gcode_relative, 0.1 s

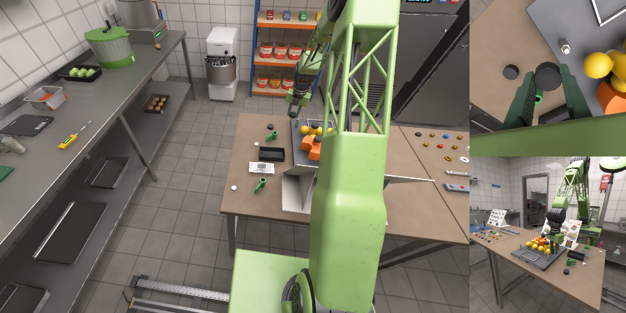R 898 4 109, 0 0 -100, -33 -95 0, 34. Base. Camera 16 205 772, 64 9 -77, 13 -99 0

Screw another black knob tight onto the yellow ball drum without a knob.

G91 G1 X-3.8 Y-11.4 Z6.4 A0.0 B0.2 C7.4 S0.0
